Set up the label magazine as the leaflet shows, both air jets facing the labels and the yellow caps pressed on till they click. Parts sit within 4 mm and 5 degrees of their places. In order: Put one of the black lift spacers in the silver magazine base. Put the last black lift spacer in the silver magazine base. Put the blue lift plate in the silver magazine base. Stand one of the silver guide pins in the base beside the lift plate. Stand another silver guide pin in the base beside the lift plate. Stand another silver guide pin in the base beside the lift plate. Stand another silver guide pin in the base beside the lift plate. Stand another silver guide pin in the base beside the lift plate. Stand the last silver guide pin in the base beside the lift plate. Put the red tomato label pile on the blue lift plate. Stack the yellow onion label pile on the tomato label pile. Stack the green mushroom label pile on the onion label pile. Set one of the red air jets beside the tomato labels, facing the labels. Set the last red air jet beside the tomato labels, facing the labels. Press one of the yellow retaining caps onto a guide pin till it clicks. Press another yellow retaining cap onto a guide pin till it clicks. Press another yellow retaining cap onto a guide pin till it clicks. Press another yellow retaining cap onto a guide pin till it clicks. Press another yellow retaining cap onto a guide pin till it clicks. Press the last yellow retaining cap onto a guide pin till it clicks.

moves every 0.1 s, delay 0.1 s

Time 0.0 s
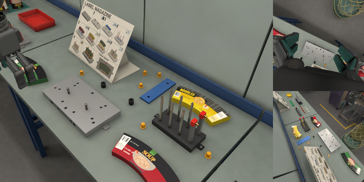C541 R416609392500600500419500559112e317499348

hold
B503500498
B511500494
B521500487
B532499481
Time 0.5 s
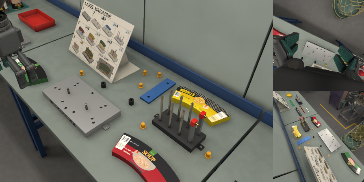C541 R419609392501600501420500560112e318499349

B542499475
R501500500 B550499472
B557498467
B562498463
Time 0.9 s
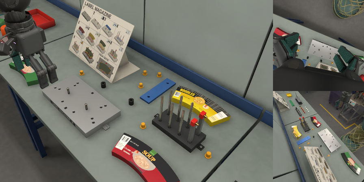C541 R434609393500600501425500566112e329499357

R501501499 B566498463
B568498461
B567498461
B565498462
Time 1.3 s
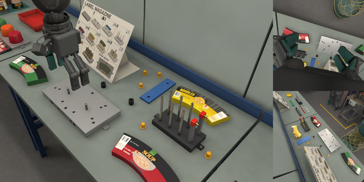C541 R458609392500600500433500575112e349499368

B561498465
B555498469
R499499500 B548499473
B538499479
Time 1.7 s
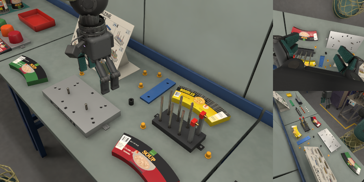C541 R478609389500600500441500581112e368499377

B528499483
R498498500 B518500490
hold
hold
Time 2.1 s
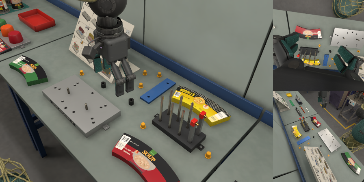C541 R487609388500600500445500583112e378499381

hold
hold
hold
hold
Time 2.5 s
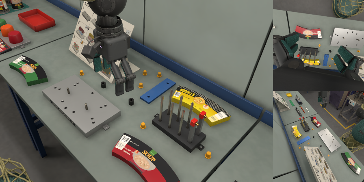C541 R487609388500600500445500583112e378499381

hold
hold
hold
R500501502
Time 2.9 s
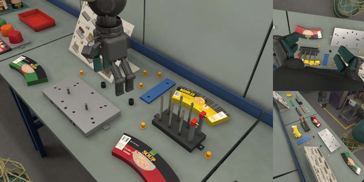C541 R486609388500600500445500583112e378499381

R501507508500499500500
R502515517500499500460
R504525528500498500460
R505532536500497500460
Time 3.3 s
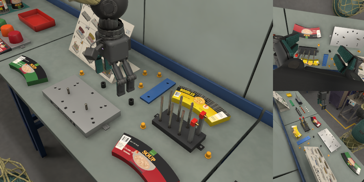C541 R487613393500600500444500583104e380500383

R506536540500497500460
R506535540500497500477
R506536540500497500500
R506536540501497499500
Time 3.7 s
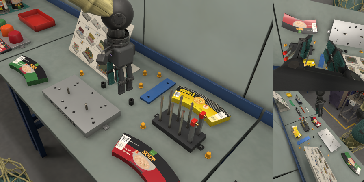C541 R490629410500600500440500580048e389505392

R506536541501497499500e521517526
R506535541501497500500
R505536541500497500500
R506536541500497499500
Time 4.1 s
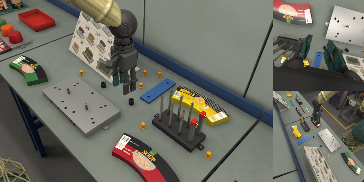C541 R493647430500600499436500577048e401515407

R506536540501497499500
R506536541501497500500
R506536540501497500500
R506536538501497499500
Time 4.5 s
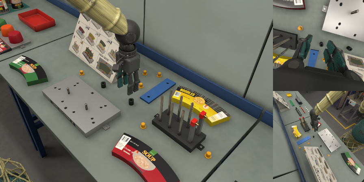C541 R496663447499600499432500574048e410525418

R504537529501497499500e517525523
R502536517
R501527508
R500517502
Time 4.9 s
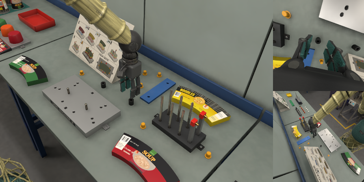C541 R497677456500600500431500572048e417535426

R500507500
R499502500500500500500
hold
hold
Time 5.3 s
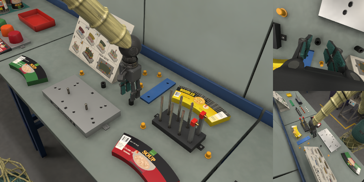C541 R497679456500600500431500572048e418536426

hold
R501506500
R502514501
R502521501
R502522501
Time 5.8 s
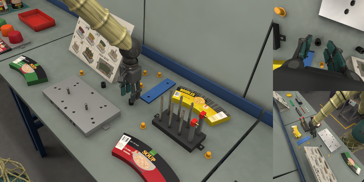C541 R497683456500600500431500572048e421539428

R500518500
R500511500
R500505500
hold
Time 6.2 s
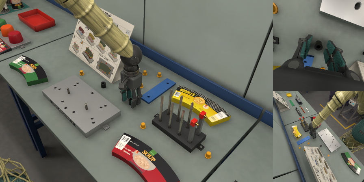C541 R498690456500600500431500572048e424542428

hold
hold
R500500500500500500461
hold
hold
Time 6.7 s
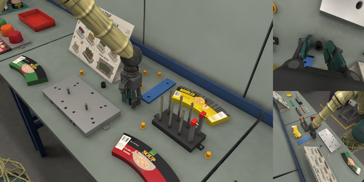C541 R498690456500600500431500572043e424542429

hold
hold
hold
R498495499
R496486499
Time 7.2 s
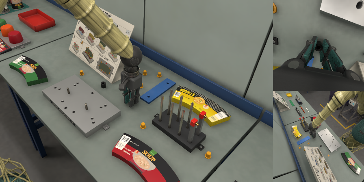C541 R498691456500600500431500572020e424542429

R489478496
R477475492
R466475487
R458475484e465469490
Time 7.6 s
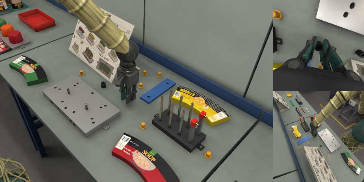C541 R493683454500600500431500572020e418535426

R454475484e462470490
R453476484e461471488
R454476483e461471486
R455477483
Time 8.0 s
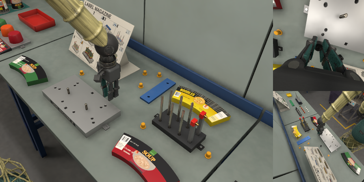C541 R471671447501600500431500572020e397518419

R459481485
R465488488
R473499491
R481513493
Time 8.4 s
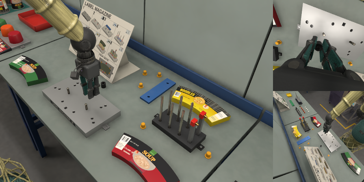C541 R455664440501600500431500572020e386511414

R490519496
R496517499
R498511500
R499504500
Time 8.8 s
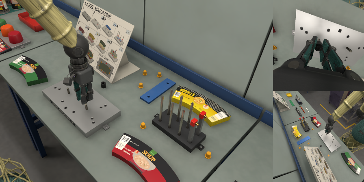C541 R451671439500600500431500572020e389513415

hold
R500500500
hold
R500500500
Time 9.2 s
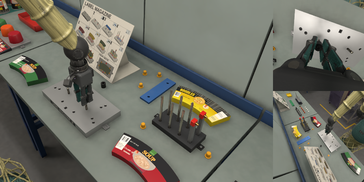C541 R451672439500600500431500572020e390513415

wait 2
R500504502
R500508504
R500509503
R500508501
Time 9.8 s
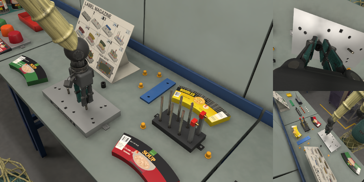C541 R451674440500600500431500572020e392515417

R499509500
R499512500
R500516500
R500515500
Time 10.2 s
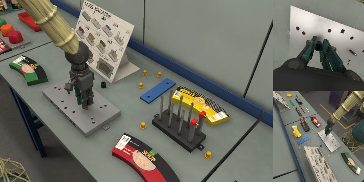C541 R451678440500600500431500572020e395516418

R500510500
R500507500
hold
hold
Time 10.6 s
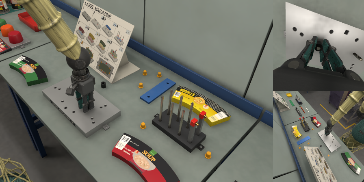C541 R451683440500600500431500572020e399519419

hold
hold
R500499501500500500528
hold
R500498500
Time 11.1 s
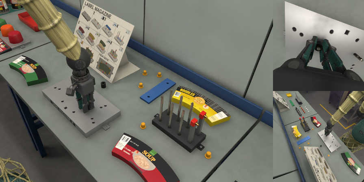C541 R451683440500600500431500572022e399519419

R500496500
R500488501
R501480505500500500504
R503477514e478493505
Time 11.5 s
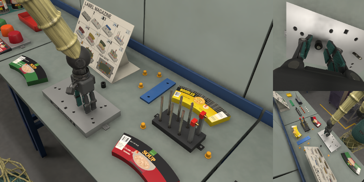C541 R451679441500600500431500572051e395517418

R506479525e479498512
R510487537e488505518
R512495545e500510517
R513499548e509512515
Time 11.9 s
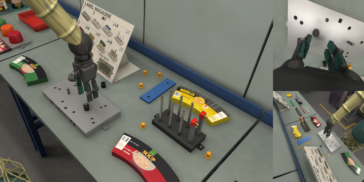C541 R453672451500600500430500572052e389517423

R514500549e513513513
R514499549e516514511
R512501547e520514507
R510508538e519516509
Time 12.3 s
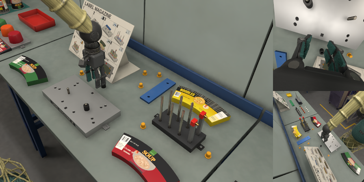C541 R460672474500600499431500572052e396524430

R508517529e515518515
R505524519e513519516
R502527510e513517513
R500528502e512515510
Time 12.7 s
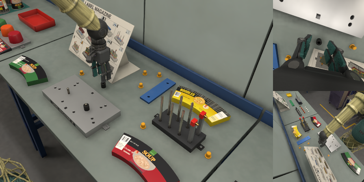C541 R463680486499600499431500572052e402533437

R500525499e511513508
R500520500e508511506
R499514500e506508504
R499507500
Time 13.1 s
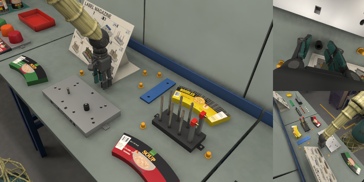C541 R463689486500600500431500572052e405537440

hold
hold
R500500500
hold
hold
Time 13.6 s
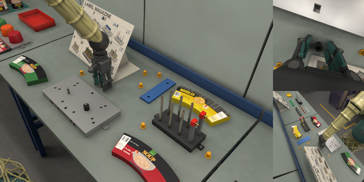C541 R463691486500600500431500572052e406538440

R500500501
R501500502500500500460
R501500501500500500460
R500500500500500500460
R499500500500500500471
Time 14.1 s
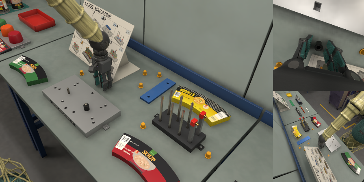C541 R464691486500600500431500572038e406538440

hold
hold
R500498500
R498491499
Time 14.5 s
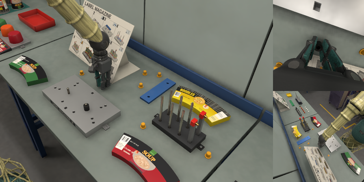C541 R464691486500600500431500572020e406538440

R495482497
R488475492
R479471488
R471472483e478471478
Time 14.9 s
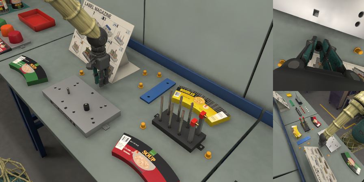C541 R461684485500600500431500572020e402533437

R466475480e480471473
R463477479e477472474
R462476478e471473477
R461476478499500500500e468475478
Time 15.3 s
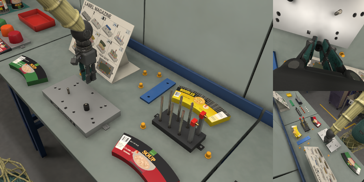C541 R447673477500600501431500572020e392521427

R463478479e469478478
R469487482e475484484
R475497486e485491490
R483510490e497499500
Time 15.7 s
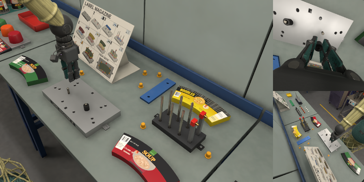C541 R432664468501600501430500572020e379511418

R489518494e505505506
R495518497e508507509
R498513499
R499506500
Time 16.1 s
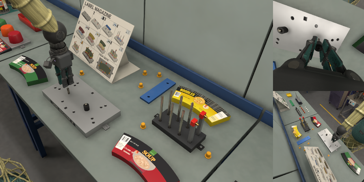C541 R426671465500600500430500572020e380512421

hold
R500500500
hold
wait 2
R500503501
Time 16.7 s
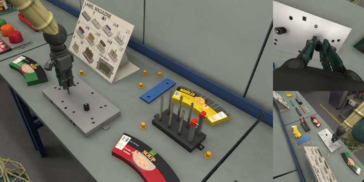C541 R426672465500600500430500572020e380513421

R500507502
R500509502
R500509501
R500510500
